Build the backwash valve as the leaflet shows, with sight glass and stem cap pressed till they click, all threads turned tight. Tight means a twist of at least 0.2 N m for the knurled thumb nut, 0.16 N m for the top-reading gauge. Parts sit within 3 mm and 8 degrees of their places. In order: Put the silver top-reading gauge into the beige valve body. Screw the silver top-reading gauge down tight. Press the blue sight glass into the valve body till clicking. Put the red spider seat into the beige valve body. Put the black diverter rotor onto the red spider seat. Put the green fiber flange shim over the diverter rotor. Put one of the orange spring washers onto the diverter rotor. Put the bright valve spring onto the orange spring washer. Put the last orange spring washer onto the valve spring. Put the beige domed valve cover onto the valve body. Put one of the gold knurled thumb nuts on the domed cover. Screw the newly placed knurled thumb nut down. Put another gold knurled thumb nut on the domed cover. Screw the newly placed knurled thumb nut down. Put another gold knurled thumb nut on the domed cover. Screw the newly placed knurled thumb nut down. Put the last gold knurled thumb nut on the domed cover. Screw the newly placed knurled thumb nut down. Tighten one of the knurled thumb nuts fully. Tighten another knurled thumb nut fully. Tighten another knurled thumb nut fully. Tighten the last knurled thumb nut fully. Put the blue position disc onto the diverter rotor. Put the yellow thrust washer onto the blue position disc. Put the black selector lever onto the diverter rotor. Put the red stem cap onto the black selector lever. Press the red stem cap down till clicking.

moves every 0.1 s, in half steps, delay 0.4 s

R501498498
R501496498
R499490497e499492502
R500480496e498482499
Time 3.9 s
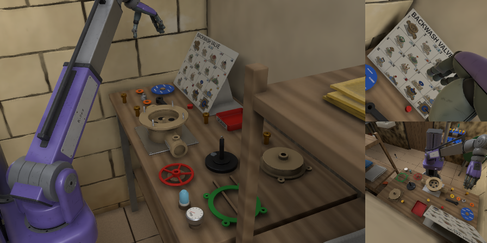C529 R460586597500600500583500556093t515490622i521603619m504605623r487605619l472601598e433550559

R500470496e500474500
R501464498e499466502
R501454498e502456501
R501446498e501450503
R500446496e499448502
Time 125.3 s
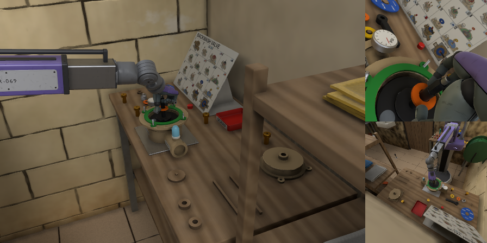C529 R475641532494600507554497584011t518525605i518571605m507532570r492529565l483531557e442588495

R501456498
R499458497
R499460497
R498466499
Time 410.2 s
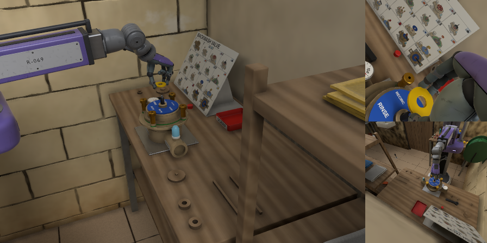C529 R475617535500600500572500569037t515519622i524571623m506570623r492528565l483530557e434568503

hold
R499514497498500499500
R499530497
R499546497498500499500
R498552499
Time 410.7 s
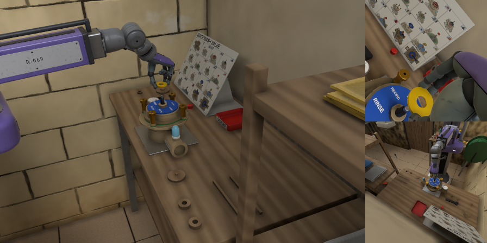C529 R475617534500600500573500568037t515519622i524571623m506570623r492528565l483530557e435568502

R498544499
R499532497
R499528497
R499532497
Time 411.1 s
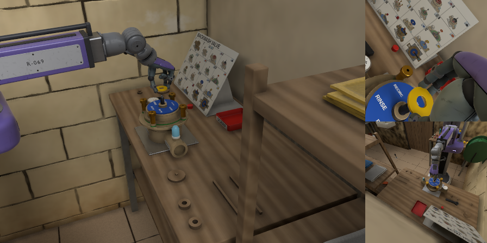C529 R475624534500600499573500568037t515519622i524571623m506570623r492528565l483530557e434575502

R500532500
R500528500
R500514500
R499504497
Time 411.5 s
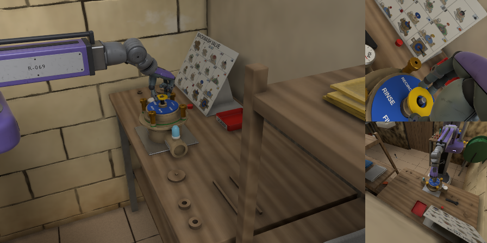C529 R475631534500600499573500568037t515519622i524571623m506570623r492528565l483530557e434580502

hold
hold
hold
Rt501508499i499496500m500496499
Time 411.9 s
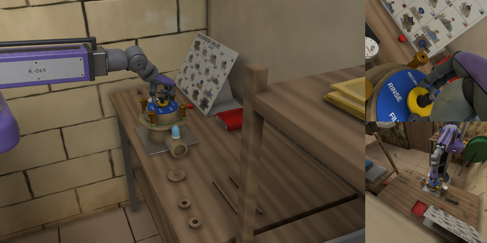C529 R475636534501600499573500568037t515519622i524571623m506570623r492528565l483530557e434583502

Rt500499500i500499500m500499500r500500499
Ri500501500m500501500r500500499
Rr499500500
Rt500500499i500501500m500501500r499500500
Rt500499500i500501500m500502500r500500499
Rt500495500i500506500m500506500r501500500l500500501
Rt500492501i500509500m500510500r500500503l500499505
Rt500495500r500502509l500501508
